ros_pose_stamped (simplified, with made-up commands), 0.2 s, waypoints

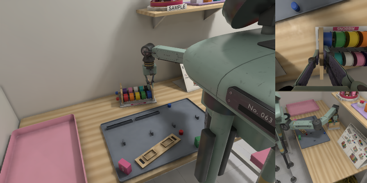R 832 33 89, -1 -2 -100, 18 98 -2, 10. Base. Camera -148 392 668, 83 -23 -51, -30 -95 -7
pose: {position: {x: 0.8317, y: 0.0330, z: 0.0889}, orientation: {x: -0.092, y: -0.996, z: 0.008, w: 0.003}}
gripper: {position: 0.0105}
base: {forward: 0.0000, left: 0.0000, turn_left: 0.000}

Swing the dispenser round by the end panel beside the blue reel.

pose: {position: {x: 0.8191, y: 0.0631, z: 0.0869}, orientation: {x: -0.140, y: -0.990, z: -0.020, w: 0.006}}
gripper: {position: 0.0000}
base: {forward: -0.0001, left: 0.0002, turn_left: 0.002}
